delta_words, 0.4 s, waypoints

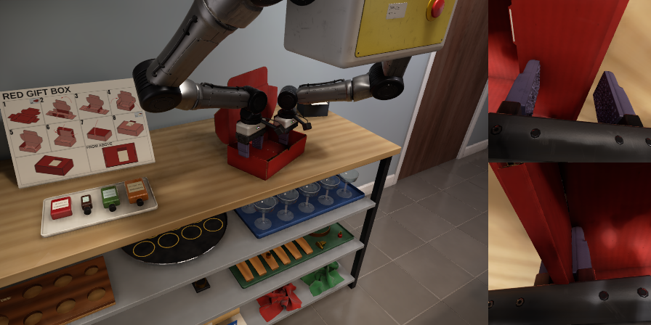R 167 597 1161, 0 100 0, -62 0 -78, 9. L 30 540 983, 0 100 0, -62 1 -78, 62. Base. Camera 622, 1 52 86, 100 -2 0

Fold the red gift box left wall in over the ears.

R left 1 down 4 near 4 tipaway 0 close 2 L left 3 down 30 near 5 tipaway 0 close 1
